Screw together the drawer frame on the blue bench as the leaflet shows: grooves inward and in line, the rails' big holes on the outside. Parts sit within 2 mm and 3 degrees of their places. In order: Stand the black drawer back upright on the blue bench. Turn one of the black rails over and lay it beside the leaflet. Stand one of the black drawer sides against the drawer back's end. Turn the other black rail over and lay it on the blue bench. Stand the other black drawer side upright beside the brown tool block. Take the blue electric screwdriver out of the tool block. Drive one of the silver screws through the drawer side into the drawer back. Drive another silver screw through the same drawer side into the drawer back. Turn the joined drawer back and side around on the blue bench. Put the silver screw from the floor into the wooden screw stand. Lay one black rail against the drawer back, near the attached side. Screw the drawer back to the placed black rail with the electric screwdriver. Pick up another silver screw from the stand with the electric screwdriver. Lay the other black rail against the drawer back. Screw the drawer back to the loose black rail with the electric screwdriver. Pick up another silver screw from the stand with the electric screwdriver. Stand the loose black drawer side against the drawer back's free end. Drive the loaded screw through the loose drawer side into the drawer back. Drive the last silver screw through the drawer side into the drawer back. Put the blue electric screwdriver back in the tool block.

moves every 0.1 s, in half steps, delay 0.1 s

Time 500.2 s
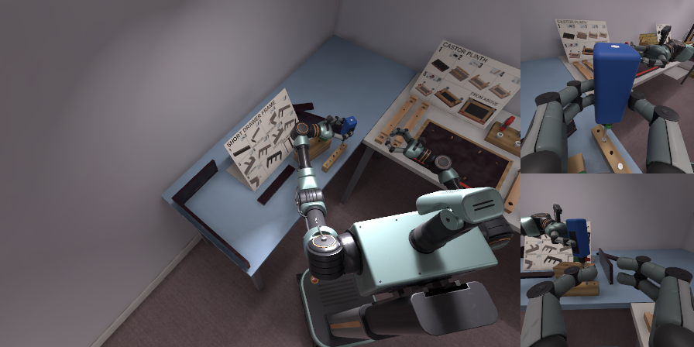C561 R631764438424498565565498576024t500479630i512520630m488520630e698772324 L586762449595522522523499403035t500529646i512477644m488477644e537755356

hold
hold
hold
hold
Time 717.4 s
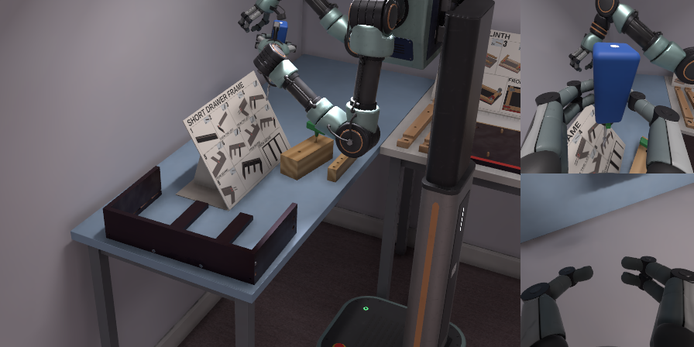C530 R489724870442581501449464422035t500473629i512526631m488526631e581719837 L510705802508514599598516490035t500529646i512477645m488477644e564736705

L464420512512488504500
L470420510512490504500
L472422508512492504500
L478436506512492504500
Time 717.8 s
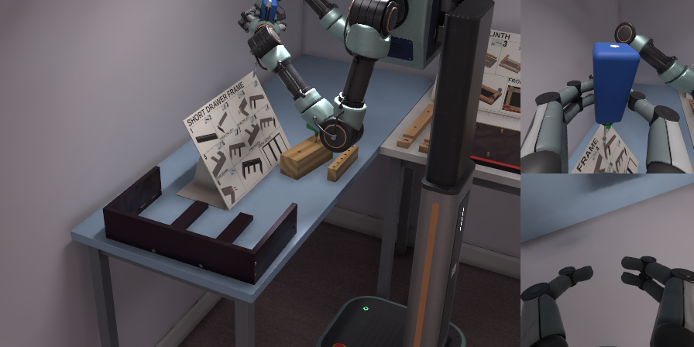C530 R489724870442581501449464422035t500473629i512526631m488526631e581719837 L502689805500506600598519498035t500529646i512477645m488477644e554735710

L482446504510492502500
L490462502
L496472500504498502500
L500486500
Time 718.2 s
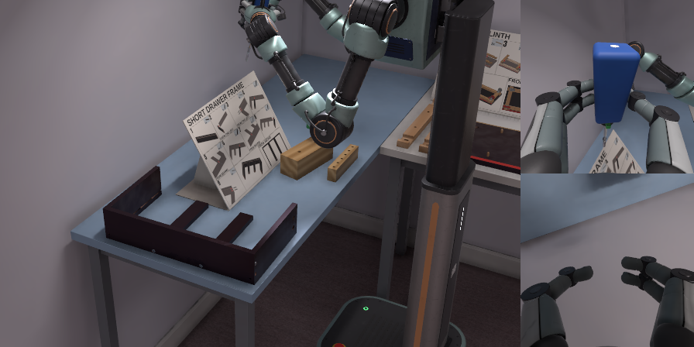C530 R489724870442581501449464422035t500473629i512526631m488526631e581719837 L498680806496501600598520503035t500529646i512477645m488477644e548734714

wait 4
L504496498
hold
hold
hold
B501501502
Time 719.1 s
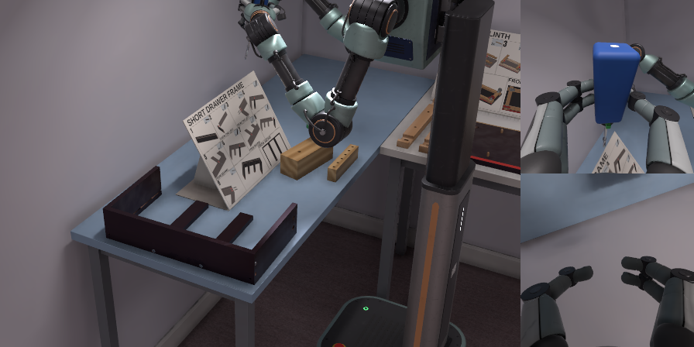C530 R489724870442581501449464422035t500473629i512526631m488526631e581719837 L497679806496500600598520504035t500529646i512477645m488477644e547734714

B503504509
B507509519
B510514529
L496500492 B514519539
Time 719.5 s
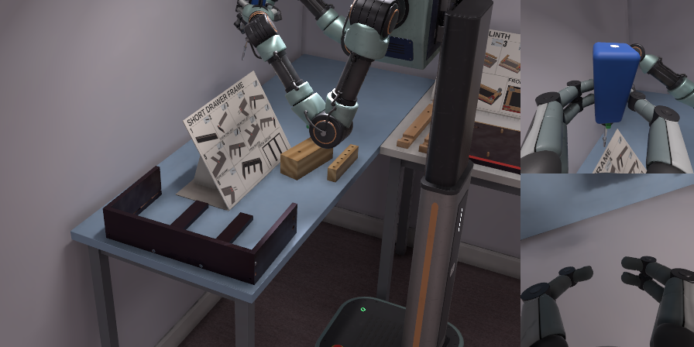C530 R485723867442581500451464421035t500473629i512526631m488526631e577719835 L495678803494500600598521506035t500529646i512477645m488477644e546734712

B517523549
B520526557
B521529564
B523533570
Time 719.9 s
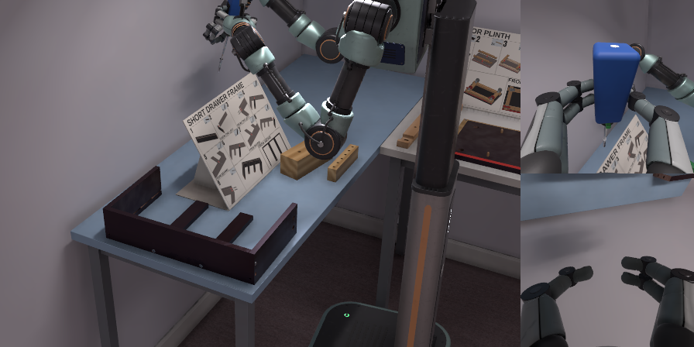C530 R457724839443581490464464414035t500473629i512526631m488526631e557719825 L477679778478500598595520521035t500529646i512477645m488477644e543734698

B525536576
L504496494 B526538579
B527540584
B528540584
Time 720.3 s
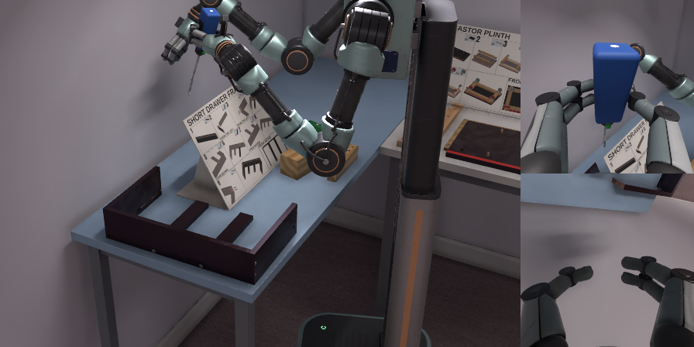C530 R427724795446581478484464408035t500473629i512526631m488526631e528719803 L460679739457500590588521542035t500529646i512477645m488477644e541734676

B528540585
B527540583
B526538580
B525537578
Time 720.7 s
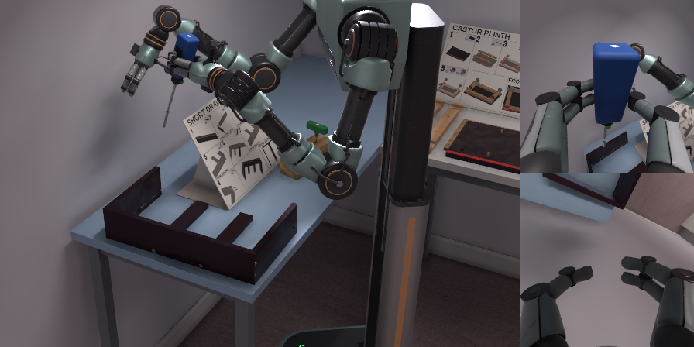C530 R407724745452581467503465407035t500473629i512526631m488526631e502719771 L451679698439500579578520560035t500529646i512477645m488477644e545734652

B524534572
B522531566
B520527558
B517523551
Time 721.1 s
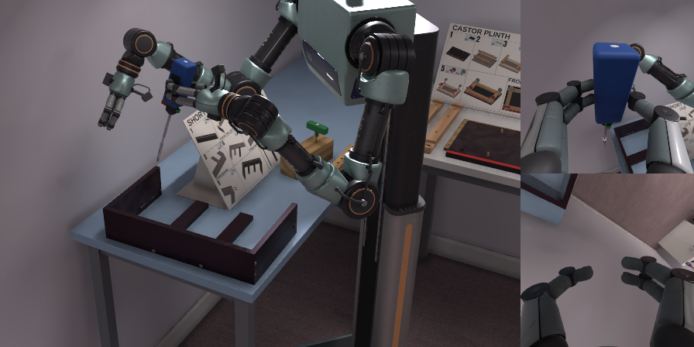C530 R399724688461581457525465410035t500473629i512526631m488526631e486719739 L453679652422500563562520576035t500529646i512477645m488477644e554734631

B514519542
B511515533
B508510522
B504505512
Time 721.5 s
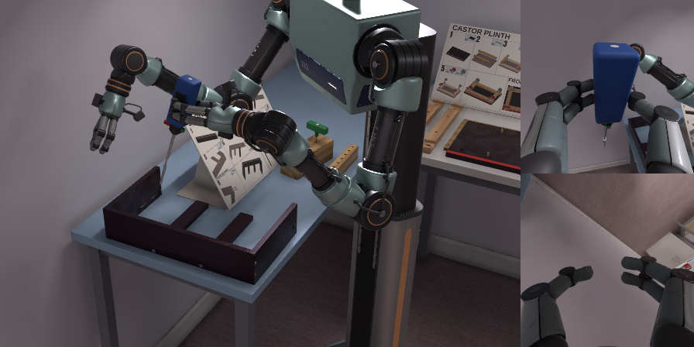C530 R400724660466581453535465413035t500473629i512526631m488526631e480719718 L458679630416500554552520583035t500529646i512477645m488477644e561734620

hold
hold
hold
hold
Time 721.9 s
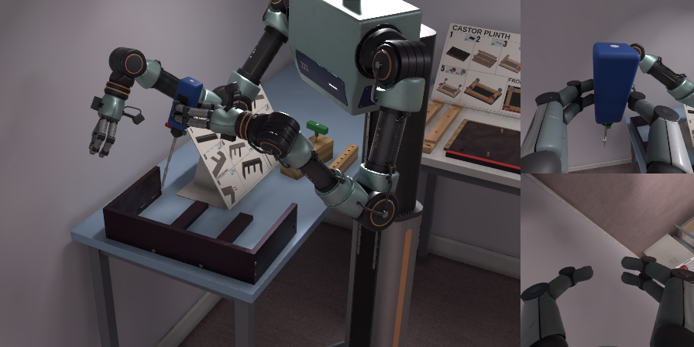C530 R400724657467581452536464414035t500473629i512526631m488526631e479719715 L458679629415500552551521583035t500529646i512477645m488477644e562734619

hold
hold
R502502500 L504502500
R502516504e498516500 L504514504e498518500
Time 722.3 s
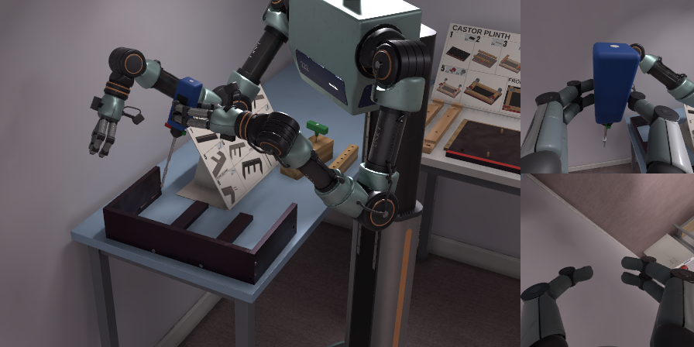C530 R400724657467581452536465414035t500473629i512526631m488526631e479719715 L458679628415500552551520583035t500529646i512477645m488477644e562734619

R504534506e498534500 L504532506e496534500
R504544504e498544500 L502542504e496544500
R502542500e498542498 L500542500e496542500
R502534500e496538498 L502532500e492540496
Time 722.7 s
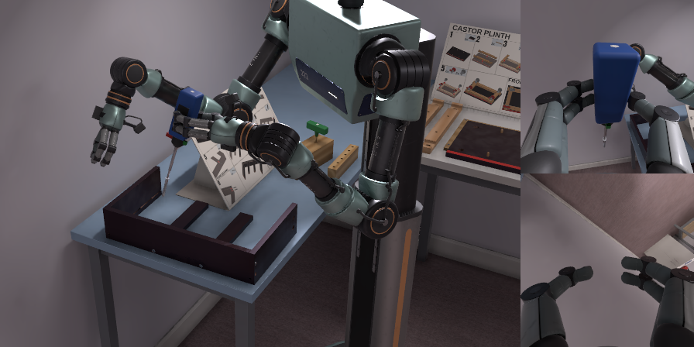C530 R400731658467581452536464414035t500473629i512526631m488526631e479725715 L458686629415500552551521583035t500529646i512477645m488477644e562740619

R502518500 L504516500e494524496
R502500502
hold
L504498504
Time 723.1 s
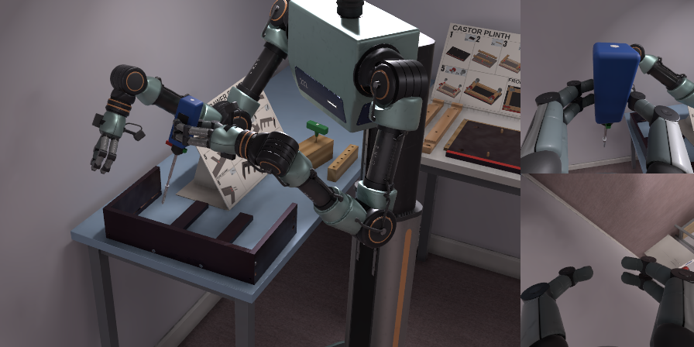C530 R400735657467581452536464414035t500473629i512526631m488526631e479730715 L458690629415500552551521583035t500529646i512477645m488477644e562745618

hold
R502500502t500499500i500502500m500501500
R502510506502504496500t500496500i500504500m500504500 L502502500498500500500
R504522514504508492500i500504500 L502506500496500500500
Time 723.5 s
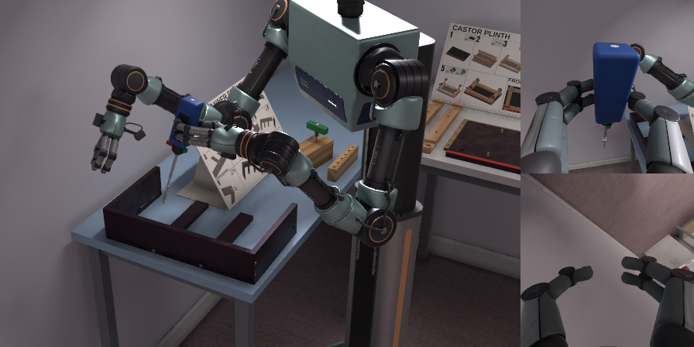C530 R400735657467581452536464414036t500473629i512526631m488526631e479730715 L458690629415500552551521583035t500529646i512477645m488477644e562745619

R506544526506516484500 L504512500492500500500
R510564540510524476500 L506516500490500502500
R512578550514530472500 L506524500486500502500
R514582556516534470500 L506532498480500502500
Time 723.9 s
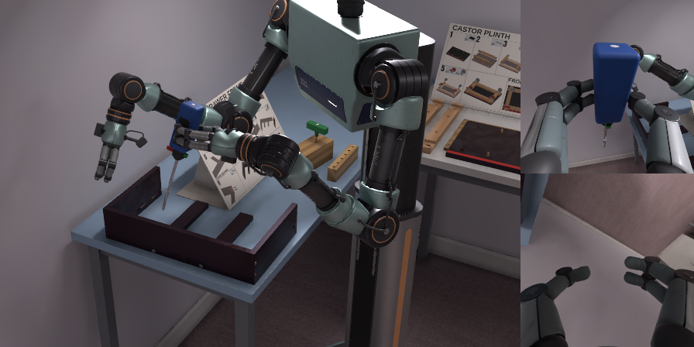C530 R401746663472588461520466408043t500469629i512530631m488530631e480732717 L458693628415503552551526582035t500529646i512477645m488477644e563745618

R518584560518538470500 L510540496476500502500
R522582560518538472500 L512548494472502502500
R526578562520538474500 L512550494472502502500
R528578566520538474500 L514550494470502502500
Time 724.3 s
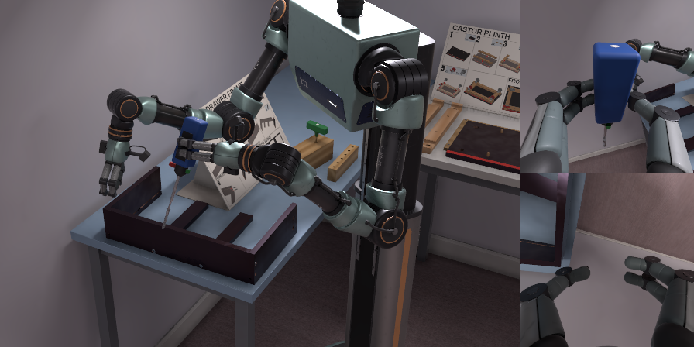C530 R405763676484596479488477403043t500469629i512530631m488530631e481734721 L460703627415511552551540576035t500529646i512477644m488477644e568745618

R528572566520538476500 L514546496472502502500
R526562562520534480500 L514542498474504502500
R524550552518528484500 L512538498478504500500
R518530534512518490500 L510528496484502500500
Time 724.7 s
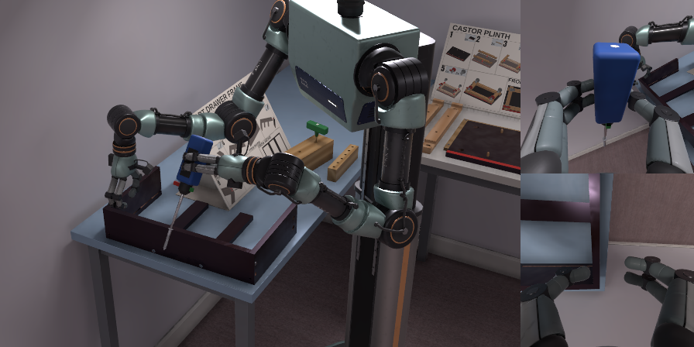C530 R410778689496600496461495408043t500469629i512530631m488530631e482736726 L462713626416520550552555565035t500529646i512477644m488477644e574746618

R510514518506510494500 L508516498490502500500
hold
R502498502 L502498502
hold
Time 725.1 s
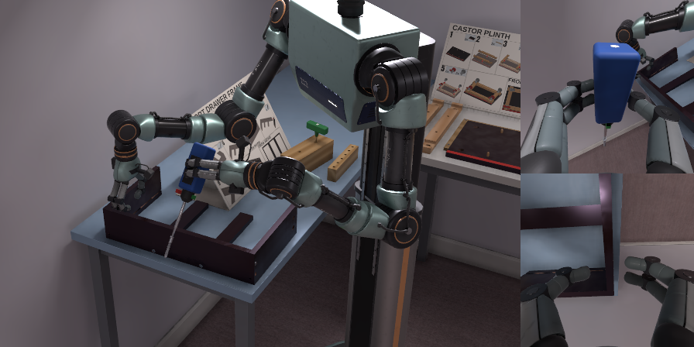C530 R412782693500600500455500411043t500469629i512530631m488530631e482736727 L463717625417523550553559561035t500529646i512477644m488477644e576746618

hold
hold
R502510502t500504500i500497500m500497500 L506504500496500502500
R502528500t500505499i500498499m500498499 L510514500490502502500
R502550500t500509497i500495498m500495498 L514530498482504502500
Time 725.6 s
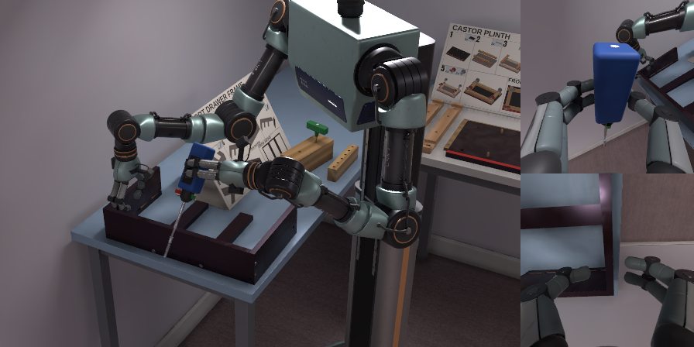C530 R412782693500600500455500411042t500470629i512529631m488529631e482736727 L463717625417523550553559561035t500529646i512477644m488477644e576746618

R500568500t500502500i500498500m500498500 L518542496474508502500
R500576500t500505499i500495499m500495499 L524554496470510500500
R500574500t500496502i500501501m500501501 L528558496466512500500
R502570500t500497501i500500501m500500501 L530562496464514502500
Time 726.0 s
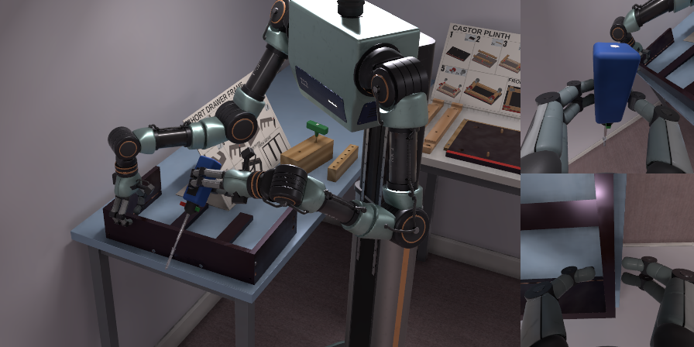C530 R411796693500600500455500411032t500476628i512526630m488526630e483737727 L466726625419531550555569547035t500529646i512477644m488477644e581745617

R502560500 L532560494464514502500
R502550500 L536562496464516502500
R502534500 L536558496466518502500
R502522502 L538560496468518500500
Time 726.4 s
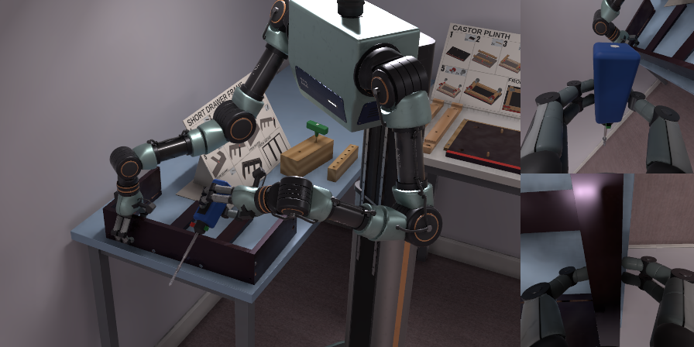C530 R411809692500600500455500411035t500473629i512526631m488526631e482736726 L473740623423542548558578523035t500529646i512477644m488477644e588744617

R502512502 L538558498468518500500
R504510502 L540556498468520500500
R508512504 L542556498468522502500
R510520506502500498500 L544554498470524500500
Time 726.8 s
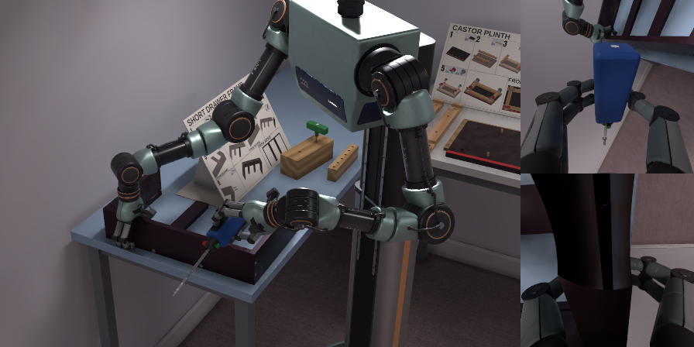C530 R411813692500600500455500411035t500473629i512526631m488526631e481735726 L480753622430553547559581496035t500529646i512477644m488477644e595743617

R514528508502500496500 L546554498470526500500
R516534508502500496500 L546550498470526500500
R518538510 L544550500472526500500
R518540510502500496500 L544550500472528500500
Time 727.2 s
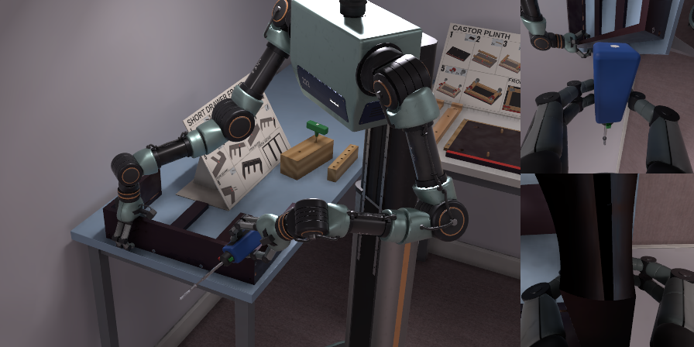C530 R411813692500600500455500411035t500473629i512526631m488526631e480734725 L490765622438563546555577468035t500529646i512477644m488477644e601741617

L546550500474530500500
L548546500474530500500
L548546500476530498500
L550542502476532498500
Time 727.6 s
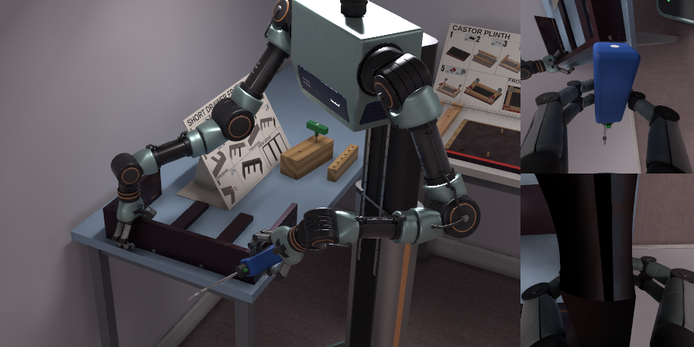C530 R411813692500600500455500411035t500473629i512526631m488526631e480734725 L501776621447572546545569444035t500529646i512477644m488477644e607738617

L552542502478532498500
L554540502480534500500
L552538500482534500500
L554536500482536500500
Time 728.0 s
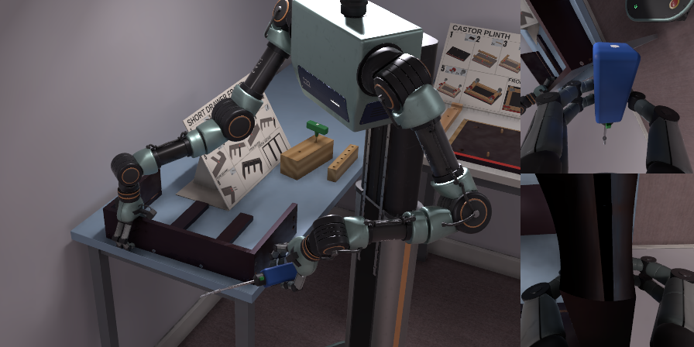C530 R411813692500600500455500411035t500473629i512526631m488526631e480734725 L513785621458579545530559425035t500529646i512477644m488477644e613735617

L556534502482536498500
L558532502484536498500
L558530502484536498500
L556530500486536500500
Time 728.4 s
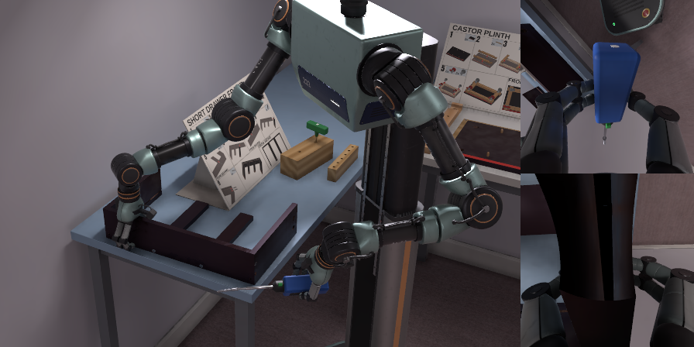C530 R411813692501600500455500411035t500473629i512526631m488526631e480734725 L526793621470584544509549413035t500529646i512477644m488477644e619731616

L556528502488538500500
L556526502490538498500
L554522504490536498500
L548518504492534498500
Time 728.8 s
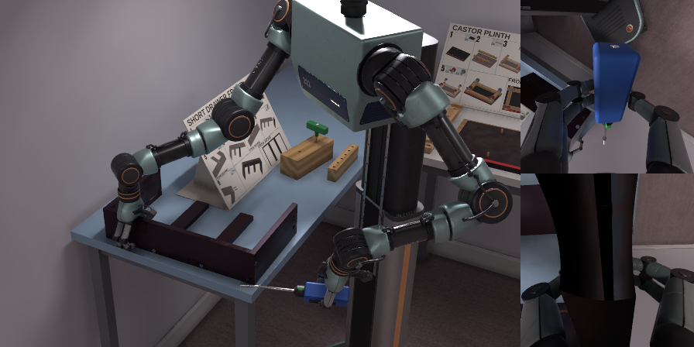C530 R411813692501600500455500411035t500473629i512526631m488526631e480734725 L539800621482588543484541410035t500529646i512477644m488477644e623728616

L538516508494532498500
L522512510496526498500
L508508514496520498500
L492504512496514500500
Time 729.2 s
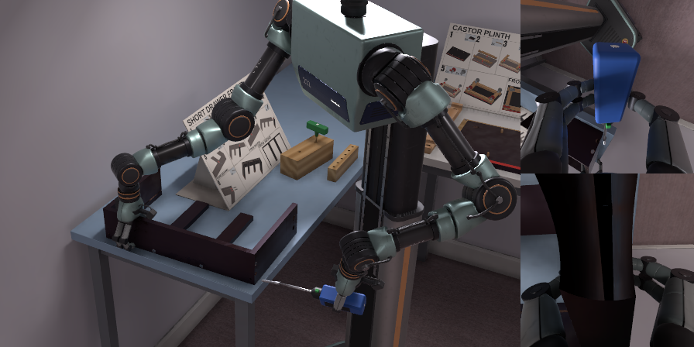C530 R412813692501600500455500411035t500473629i512526631m488526631e479734725 L548804622492590542465537414035t500529646i512477644m488477644e625727618

L482502514498508500500
L480500512
L480498510
L484496506
